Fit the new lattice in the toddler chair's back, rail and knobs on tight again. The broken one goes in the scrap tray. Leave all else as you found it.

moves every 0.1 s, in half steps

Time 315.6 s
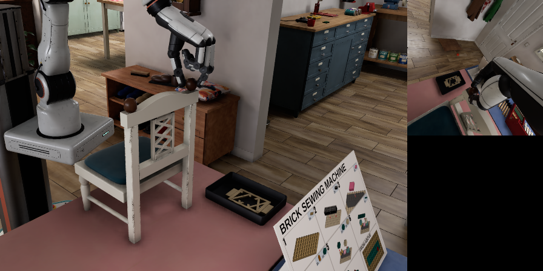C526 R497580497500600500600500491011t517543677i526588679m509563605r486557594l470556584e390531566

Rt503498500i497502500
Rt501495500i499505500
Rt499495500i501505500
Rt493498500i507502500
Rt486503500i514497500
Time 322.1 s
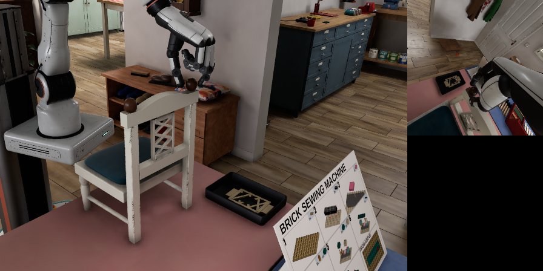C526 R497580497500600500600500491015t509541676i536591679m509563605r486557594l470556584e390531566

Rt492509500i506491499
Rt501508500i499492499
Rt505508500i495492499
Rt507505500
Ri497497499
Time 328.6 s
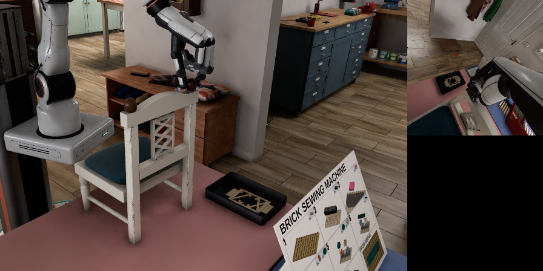C526 R497580497500600500600500491001t503550677i538581679m509563605r486557594l470556584e390531566

Rt510501499i494500499
Rt512501499i493500499
Rt512502499i492499499
Rt512503498i492497498
Rt510505498i493496498
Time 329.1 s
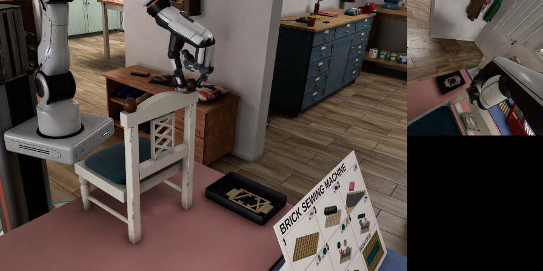C526 R497580497500600500600500491011t516543677i527588679m509563605r486557594l470556584e390531566

Rt508505498
Rt503497500i498502500
Rt500495500i499505500
R497498500t497495500i501504500
Rt491498500i508502500
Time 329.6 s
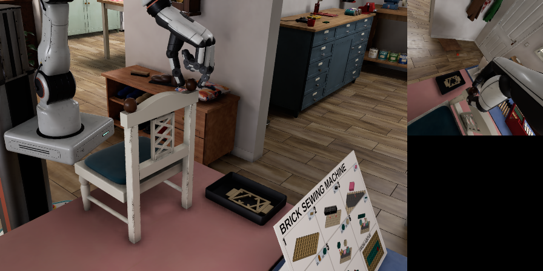C526 R497580497500600500600500491017t521539676i523593679m509563605r486557594l470556584e390531566

Rt484504500i515496500
Rt482509500i517492500
Rt488510500i512491500
Rt496509500i503492499
Rt503508500i497492499
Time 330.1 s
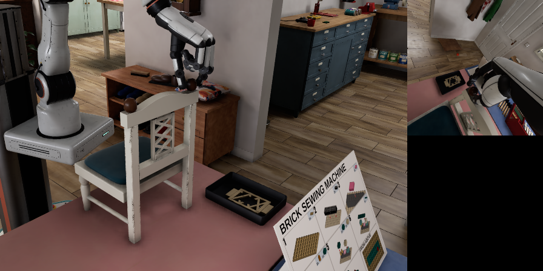C526 R497581497500600500600500491004t501548676i542584679m509563605r486557594l470556584e390531566

Rt506508500i495492499
Rt506504500i496496499
Rt507503500i497498499
Rt508502499i496499498
Rt509501499i494500499
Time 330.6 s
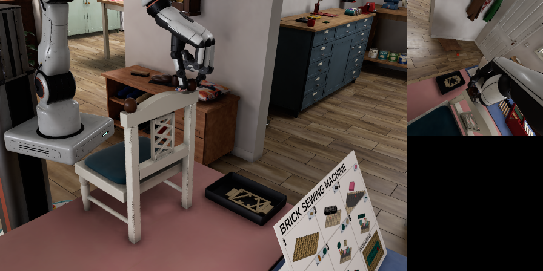C526 R497581497500600500600500491001t505549677i538582678m509563605r486557594l470556584e390531566

Rt511501499i493500499
Rt512501499i492499499
Rt512503499i492498499
Rt511504498i493496498
Ri494495498
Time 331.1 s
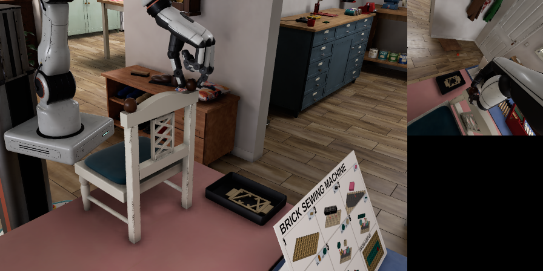C526 R497581497500600500600500491011t518543677i526588679m509563605r486557594l470556584e390531566

Rt504499500i497501500
Rt501496500i498504500
Rt500495500i501505500
Rt494497500i505503500
Rt487501500i513499500
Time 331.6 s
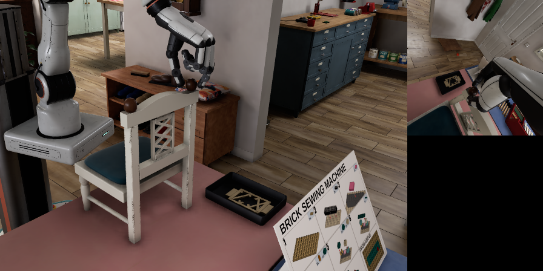C526 R497581497500600500600500491018t520538676i524593679m509563605r486557594l470556584e390531566

Rt482507500i517493500
Rt484510500i514491500
Rt492509500i506491499
Rt501509500i499492499
Rt506508500i496492499
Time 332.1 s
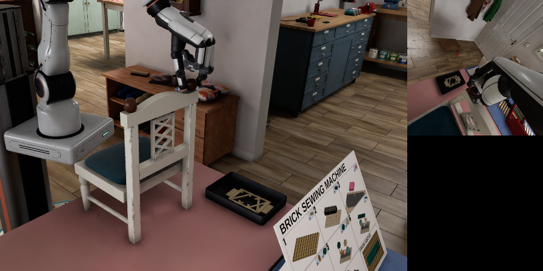C526 R497581497500600500600500491001t501549677i541582678m509563605r486557594l470556584e390531566

Rt507505500i496495499
Rt506503500
Rt507502500i496498499
Rt509501499i495499499
Rt510500499i493500499
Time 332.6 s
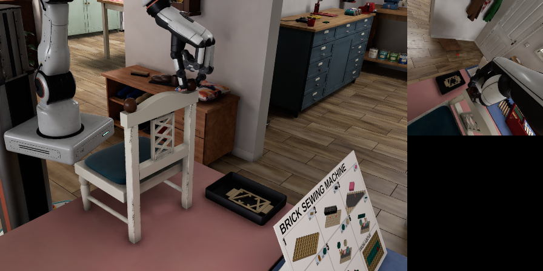C526 R497581497500600500600500491003t505548677i537582679m509563605r486557594l470556584e390531566

Rt512501499i492500499
Rt512502499i492499498
Rt511504498i492497498
Rt509505498i493496498
Rt505499500i495501500
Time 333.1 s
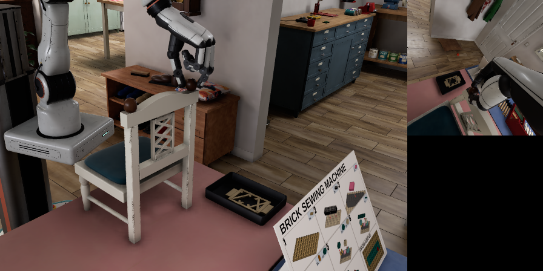C526 R497581497500600500600500491011t518543676i525589679m509563605r486557594l470556584e390531566

Rt502497500i498503500
Rt501495500i500505500
Rt497496500i503503500
Rt490499500i510500500
R499500501t483505500i516495500
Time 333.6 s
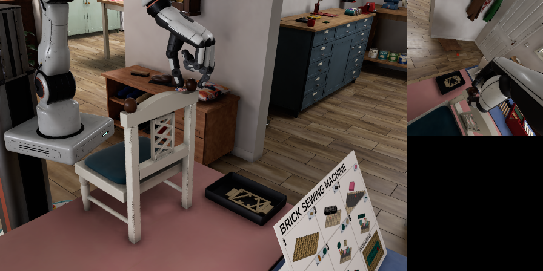C526 R497580497500600500600500491018t520538676i524593679m509563605r486557594l470556584e390531566

Rt482510500i516491500
Rt489510500i510491500
Rt498509499i502492499
Rt504508500i496492499
Rt507507500i495493499
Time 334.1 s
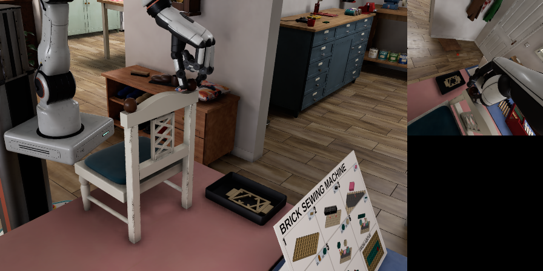C526 R497581497500600500600500491000t502550676i541580678m509563605r486557594l470556584e390531566

Rt506504500i496497499
Rt507502500i497498499
Rt508501499i495499498
Rt510501499i494500499
Rt511501499i492500499
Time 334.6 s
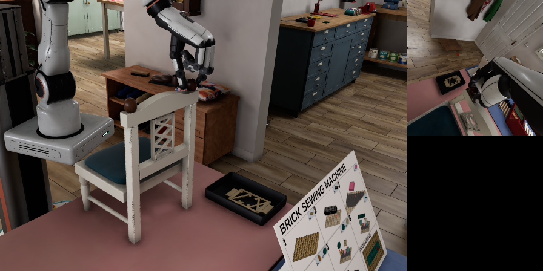C526 R497581497500600500600500491004t506547676i535583678m509563605r486557594l470556584e390531566

Rt512502499i492499499
Rt512503499i492498499
Rt511505498i494496498
Ri495495498
Rt503498500i497502500
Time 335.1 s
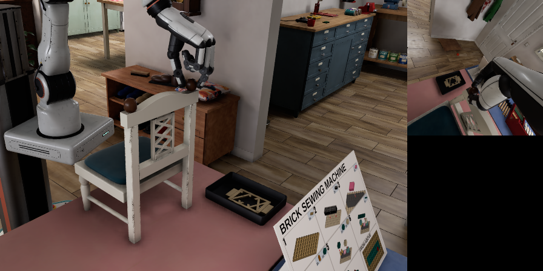C526 R497581497500600500600500491011t520543676i524589679m509563605r486557594l470556584e390531566

Rt501495500i499505500
Rt499495500i501505500
Rt493498500i507502500
Rt486503500i514497500
Rt482508500i517492500
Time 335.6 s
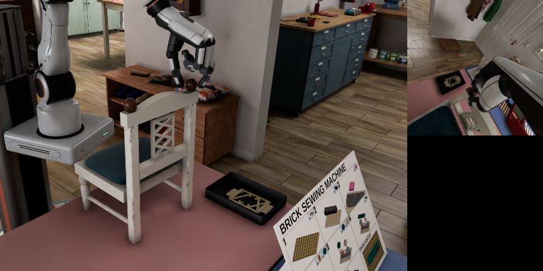C526 R497581497500600500600500491018t517538676i527593679m509563605r486557594l470556584e390531566

Rt486510500i513491500
Rt494509500i505492500
Rt502508500i498492499
Rt506508499i495492498
Rt507505500i496495499
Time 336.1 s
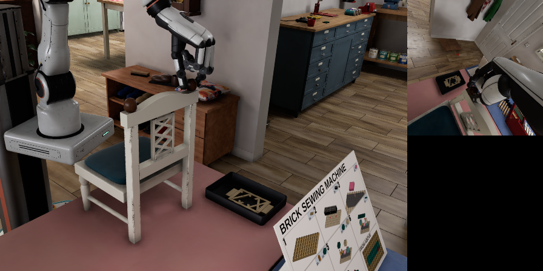C526 R497581497500600500600500491000t503550677i540580678m509563605r486557594l470556584e390531566

Rt506503500i497498499
Rt507502500i496499499
Rt508501499i494500498
Rt511501499i493500499
Rt512501499i492499499
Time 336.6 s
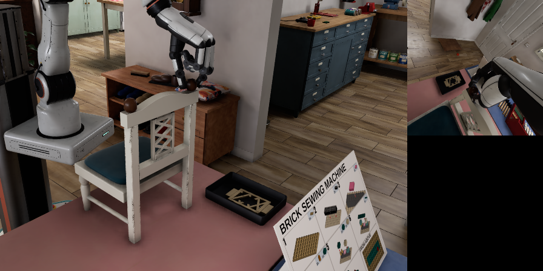C526 R497581497500600500600500491006t508546676i534585678m509563605r486557594l470556584e390531566

Rt512503499i492498499
Rt511504498i493497498
Rt509505498i494496498
Rt504499500i496501500
Rt501496500i498504500
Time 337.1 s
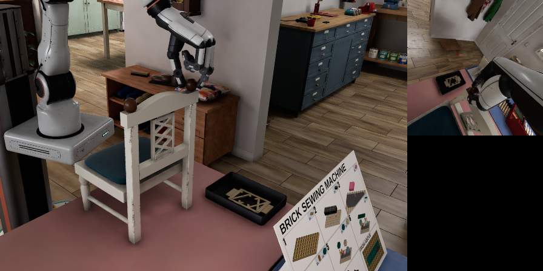C526 R497581497500600500600500491012t521542676i523589679m509563605r486557594l470556584e390531566

Rt500495500i500505500
Rt496497500i504503500
Rt489501500i511499500
Rt482506500i516494500
Rt483510500i516491500
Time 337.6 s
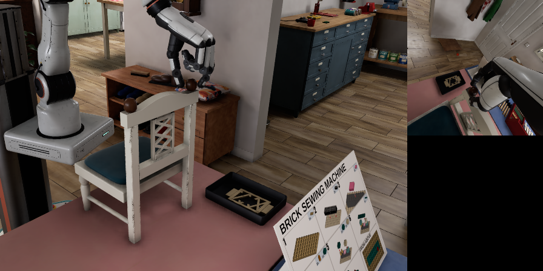C526 R497581497500600500600500491015t510540677i534591679m509563605r486557594l470556584e390531566

Rt491509500i509492500
Rt500509499i501492499
Rt505508499i495492498
Rt506507500i495493499
Rt506504500i496497499
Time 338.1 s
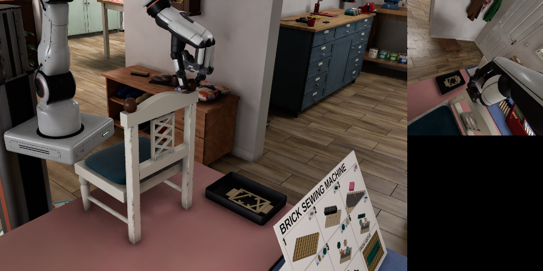C526 R497581497500600500600500491000t502551676i539580678m509563605r486557594l470556584e390531566

Rt507502500i497498499
Rt508501500i495500499
Rt510501499i494500499
Rt511501499i492500499
Rt513502499i492499499
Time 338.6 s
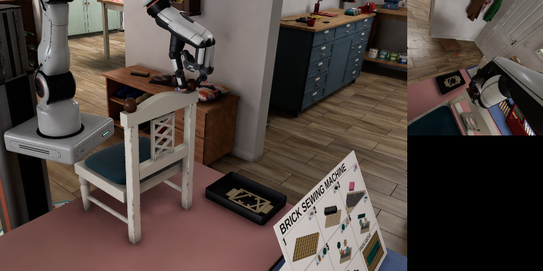C526 R497581497500600500600500491007t509545677i533585679m509563605r486557594l470556584e390531566

Rt512503499i492498499
Rt510505498i493496498
Rt507506498
Rt503497500i498503500
Rt501495500i499505500
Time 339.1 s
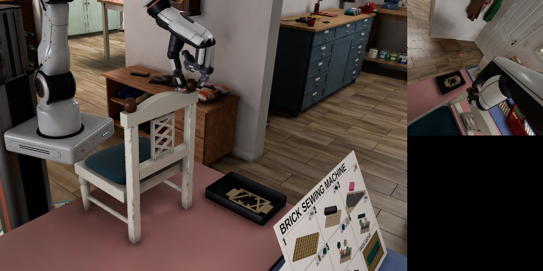C526 R497581497500600500600500491012t521542676i522589679m509563605r486557594l470556584e390531566

Rt498495500i502504500
Rt491498500i508501500
Rt484504500i515496500
Rt482509500i517492500
Rt488510500i512491500
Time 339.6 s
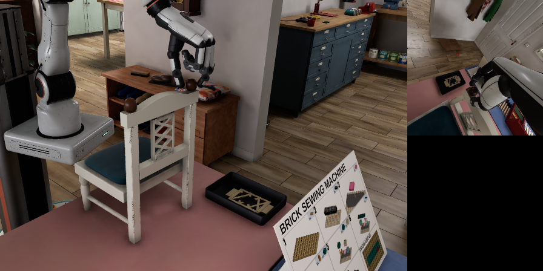C526 R497581497500600500600500491013t506542677i538589679m509563605r486557594l470556584e390531566

Rt496509499i503492499
Rt503508500i497492499
Rt506508500i495493499
Rt506504500i496496499
Rt507503500i497498499
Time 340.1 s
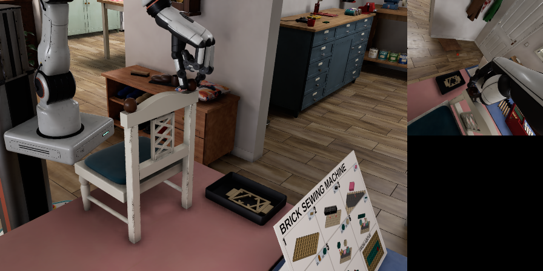C526 R497581497500600500600500491000t503551677i539580678m509563605r486557594l470556584e390531566

Rt508502500i496499499
Rt509501499i494500499
Rt511501499i493500499
Rt512501498i492499498
Rt512503499i492498499
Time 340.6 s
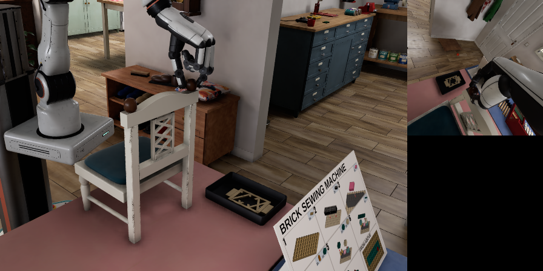C526 R497581497500600500600500491009t511544677i531586679m509563605r486557594l470556584e390531566

Rt511504499i493497499
Rt509505499i495496499
Rt504499500i497501500
Rt501495500i498504500
Ri499505500
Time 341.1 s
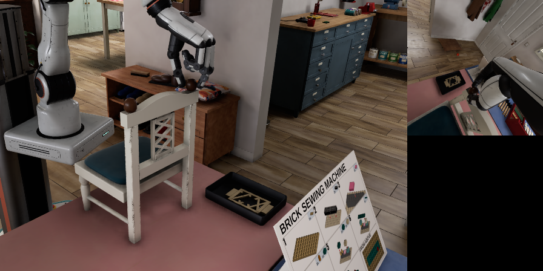C526 R497581497500600500600500491013t522542677i523590679m509563605r486557594l470556584e390531566

Rt494497499i505503499
Rt487502500i513499500
R499500501t482507500i517493500
Rt484510500i514491500
Rt493509499i507491499
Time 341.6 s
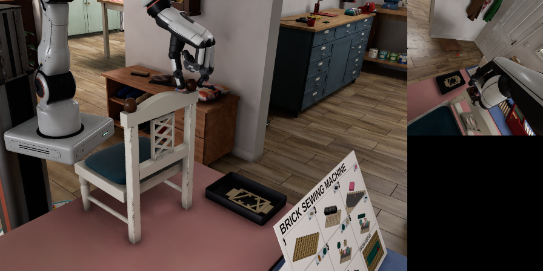C526 R497581497500600500600500491009t503544677i540587679m509563605r486557594l470556584e390531566

Rt501508500i499492499
Rt506508500i496492499
Rt507505500i496495499
Ri497498499
Rt507502499i496499499
